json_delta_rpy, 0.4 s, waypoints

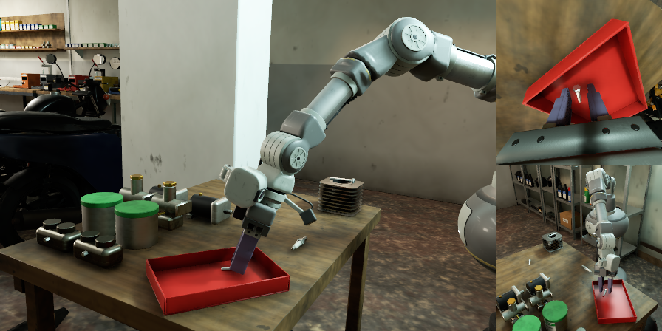R 515 489 22, 23 28 -93, -47 87 15, 31. Camera 156 1111 356, 48 -86 -20, -87 -49 4

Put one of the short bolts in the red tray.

{"arm": {"position": {"x": 1.1, "y": -1.9, "z": 15.4}, "rotation": {"roll": 0.2, "pitch": -0.1, "yaw": 0.2}}}
